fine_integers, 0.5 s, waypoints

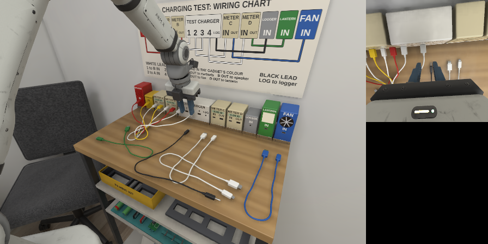R 514 -394 82, 19 -17 -97, -68 -73 0, 30. Base. Camera -108 -260 398, 85 -16 -50, -21 -98 -5
51370,-39360,8190,28183,-11048,3686,2977,0,0,0

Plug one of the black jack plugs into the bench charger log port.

47906,-37621,6449,28036,-11362,3680,2977,2,-7,3
